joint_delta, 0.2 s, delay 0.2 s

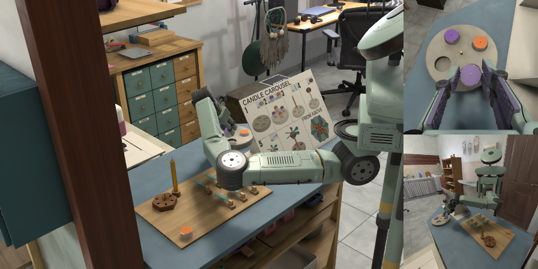R joints -25 89 75 90 67 76 41, 704 -327 94, -17 -60 -78, -96 28 0, 36. Torso joints 612. Base. Camera 271 1162 883, 31 -83 -46, -95 -31 -7

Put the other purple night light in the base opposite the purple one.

R530491504473491518548487 B500500500
